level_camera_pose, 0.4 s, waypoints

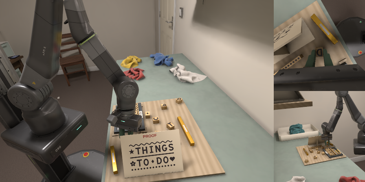R -84 481 393, -10 97 -24, -93 0 38, 21. Base. Camera 519, -5 53 85, 100 9 0
R479620348490597476407500538021 B500500500

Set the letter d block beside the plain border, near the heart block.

R479612350493597475405500530019 B500499500
